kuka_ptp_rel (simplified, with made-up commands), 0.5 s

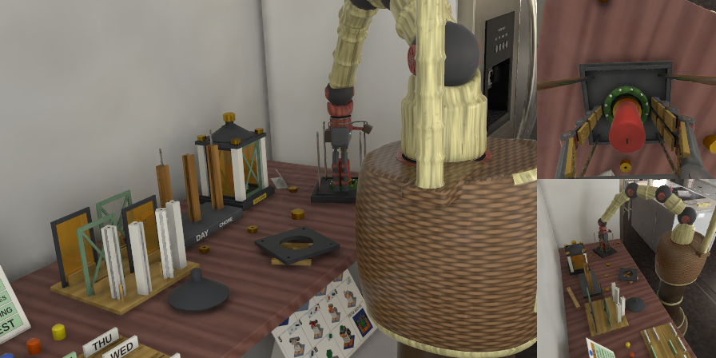R joints 42 57 24 62 0 37 -67, 560 -468 40, 0 0 -100, -43 90 0, 97. Torso joints 425. Base. Camera -476 1175 697, 60 -74 -31, -79 -61 -7

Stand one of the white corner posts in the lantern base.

PTP_REL {A1 -0.04, A2 -3.55, A3 -0.02, A4 2.17, A5 0.00, A6 1.37, A7 0.04}
